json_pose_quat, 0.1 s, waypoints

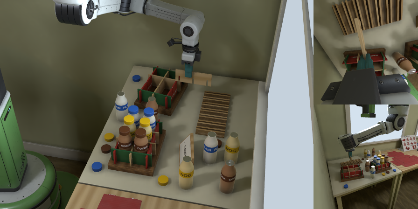R 746 175 969, 0 0 -100, -27 -96 0, 5. Base. Camera 627 -1355 2029, -1 78 -63, 100 1 0
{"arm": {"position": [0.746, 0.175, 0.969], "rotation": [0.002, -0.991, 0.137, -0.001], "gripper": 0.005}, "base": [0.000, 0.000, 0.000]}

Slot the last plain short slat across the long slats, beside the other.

{"arm": {"position": [0.668, 0.198, 0.966], "rotation": [-0.003, -0.987, 0.161, 0.000], "gripper": 0.000}}
